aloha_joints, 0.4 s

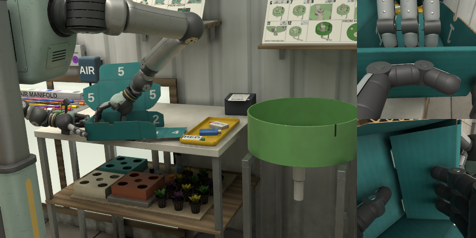R joints 79 31 -115 95 -27 21 51, 443 26 870, -22 68 -70, -15 68 72, 52, tips 0 -40 145, 23 25 146, 0 29 146, -23 30 146. L joints 31 55 -85 97 3 32 124, 426 70 857, 24 -95 -17, -97 -23 -7, 126, tips 0 80 143, 23 22 99, 0 -81 143, -23 -76 147. Torso joints 800. Base. Camera -975 -1035 1371, 85 44 -28, 44 -89 -6
[0.539, 0.969, -1.480, 1.691, 0.060, 0.563, 2.161, 1.00, 0.000, 0.080, 0.143, 0.023, 0.022, 0.099, 0.000, -0.081, 0.143, -0.023, -0.076, 0.147, 1.376, 0.548, -2.011, 1.662, -0.472, 0.359, 0.889, 0.41, 0.000, -0.040, 0.145, 0.023, 0.025, 0.146, 0.000, 0.029, 0.146, -0.023, 0.030, 0.146, 0.800, 0.000, 0.000, 0.000]

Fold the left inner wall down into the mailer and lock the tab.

[0.540, 0.964, -1.479, 1.687, 0.059, 0.565, 2.162, 1.00, 0.000, 0.074, 0.146, 0.023, 0.022, 0.099, 0.000, -0.081, 0.143, -0.023, -0.067, 0.150, 1.408, 0.516, -2.021, 1.681, -0.521, 0.298, 0.913, 0.41, 0.000, -0.035, 0.145, 0.023, 0.033, 0.146, 0.000, 0.034, 0.147, -0.023, 0.038, 0.148, 0.800, 0.000, 0.000, 0.000]
